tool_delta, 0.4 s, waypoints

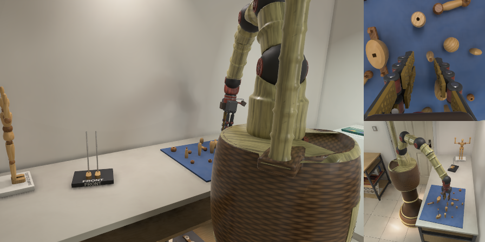R 244 402 1414, -8 100 -3, -27 1 96, 32. Base. Camera 1341, 1 24 97, 100 -3 0

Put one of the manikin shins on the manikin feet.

R343553489499491501500 B500500500
